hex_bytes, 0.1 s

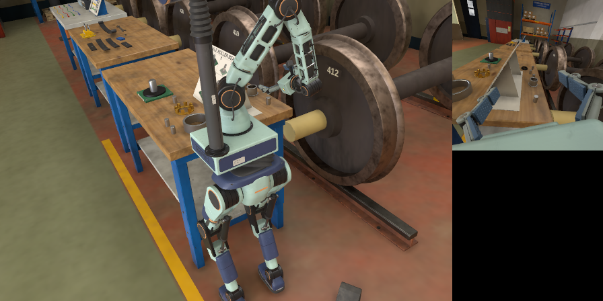R 148 660 1584, -44 17 88, 79 -38 47, 138. Base. Camera 1730, -5 55 84, 100 9 0

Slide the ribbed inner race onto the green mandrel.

8028488637FD7BA7F84A3800800800
